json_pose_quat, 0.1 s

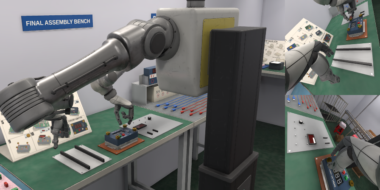R 452 -41 887, 0 0 -100, -71 -70 0, 14, tips 15 29 134, 16 72 135, 7 47 80, -11 43 71. L 461 314 914, 0 0 -100, -64 77 0, 84, tips 11 -1 133, 26 -101 135, 7 -101 135, -11 -43 71. Base. Camera -497 898 1418, 64 -72 -28, -75 -66 0
{"right": {"position": [0.452, -0.041, 0.887], "rotation": [0.001, 0.923, -0.384, -0.001], "gripper": 0.014, "thumb": [0.015, 0.029, 0.134], "index": [0.016, 0.072, 0.135], "middle": [0.007, 0.047, 0.080], "ring": [-0.011, 0.043, 0.071]}, "left": {"position": [0.461, 0.314, 0.914], "rotation": [0.001, -0.341, 0.940, -0.001], "gripper": 0.084, "thumb": [0.011, -0.001, 0.133], "index": [0.026, -0.101, 0.135], "middle": [0.007, -0.101, 0.135], "ring": [-0.011, -0.043, 0.071]}, "base": [0.000, 0.000, 0.000]}

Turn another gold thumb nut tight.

{"right": {"position": [0.453, -0.041, 0.877], "rotation": [0.000, 0.923, -0.384, 0.000], "gripper": 0.012, "thumb": [0.015, 0.032, 0.134], "index": [0.016, 0.070, 0.135]}, "left": {"position": [0.462, 0.314, 0.914], "ring": [-0.011, -0.043, 0.072]}}
